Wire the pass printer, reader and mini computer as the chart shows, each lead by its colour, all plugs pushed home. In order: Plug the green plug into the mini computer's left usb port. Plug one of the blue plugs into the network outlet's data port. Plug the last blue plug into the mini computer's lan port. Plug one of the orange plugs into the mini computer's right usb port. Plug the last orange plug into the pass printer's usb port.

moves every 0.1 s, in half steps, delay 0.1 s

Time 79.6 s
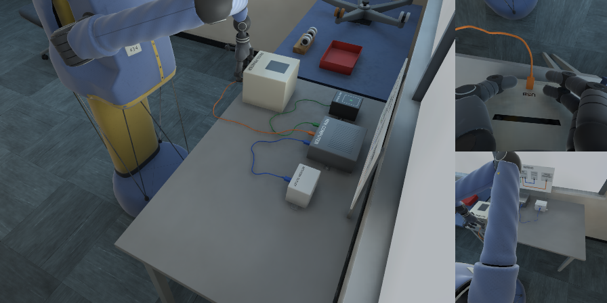C547 R514722583505600497540501592052t500462662i515536664m485536664e485594490

R412412541t500501500e477440516
R418422541t500501499e467420529
R430438534t500500499e464422530
R450458524t500499500e475452518
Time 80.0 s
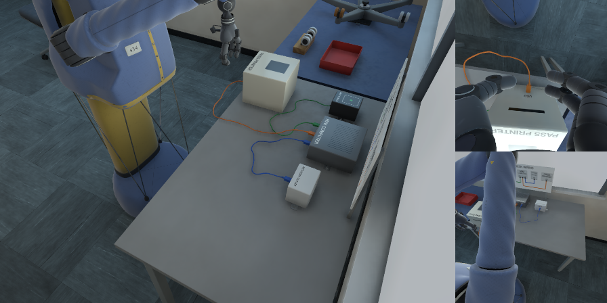C547 R500707590505600497540501592052t500462662i515537664m485537664e480582494

R468472517
R483484509
R493490504
R496496502
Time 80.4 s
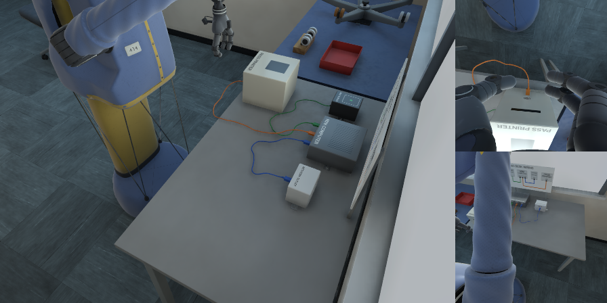C547 R492700594505600497540501592053t500461662i515537664m485537664e476575497

hold
hold
hold
hold
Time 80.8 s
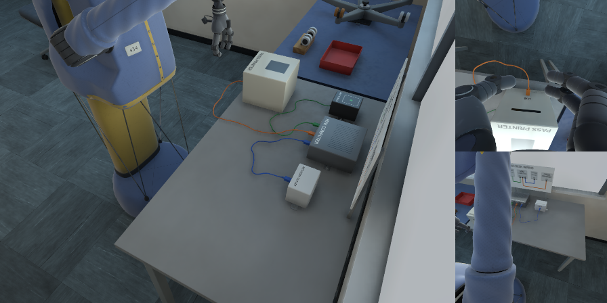C547 R492700594504600497540501592053t500461662i515537664m485537664e476575497

hold
hold
hold
hold
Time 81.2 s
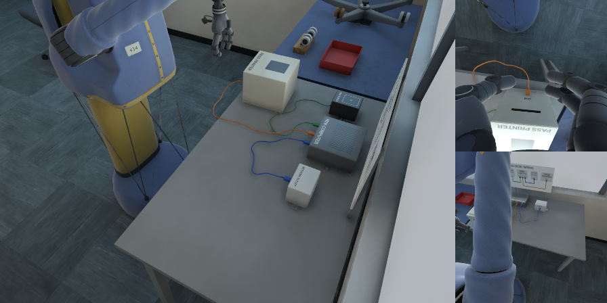C547 R492700594504600497540501592053t500461662i515537664m485537664e476575497

done
